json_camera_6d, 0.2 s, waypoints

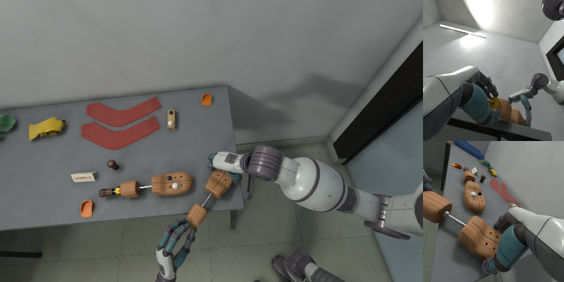R 50 124 827, 3 45 89, -84 -48 27, 77, tips 22 7 153, 30 105 155, 6 104 155. L -81 301 739, 57 -74 36, 48 65 59, 32, tips 21 -31 153, 34 -83 155, 8 -83 155. Base. Camera 813, -8 -48 -87
{"right": {"position": [0.050, 0.124, 0.827], "rotation": [-0.548, 0.753, -0.365, -0.836, -0.480, 0.267], "gripper": 0.077, "thumb": [0.022, 0.007, 0.153], "index": [0.030, 0.105, 0.155], "middle": [0.006, 0.104, 0.155]}, "left": {"position": [-0.081, 0.301, 0.739], "rotation": [0.667, 0.162, -0.728, 0.482, 0.650, 0.587], "gripper": 0.032, "thumb": [0.021, -0.031, 0.153], "index": [0.034, -0.083, 0.155], "middle": [0.008, -0.083, 0.155]}, "base": [0.000, 0.000, 0.000]}

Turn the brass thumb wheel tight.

{"right": {"position": [0.051, 0.124, 0.829], "rotation": [-0.549, 0.753, -0.363, -0.836, -0.484, 0.260], "gripper": 0.062, "thumb": [0.023, 0.038, 0.151], "index": [0.030, 0.086, 0.153], "middle": [0.006, 0.091, 0.153]}, "left": {"position": [-0.081, 0.303, 0.740], "rotation": [0.342, -0.188, -0.920, 0.754, 0.640, 0.149], "gripper": 0.038, "thumb": [0.021, -0.028, 0.153], "index": [0.034, -0.086, 0.155], "middle": [0.008, -0.086, 0.155]}, "base": [0.000, 0.000, 0.000]}
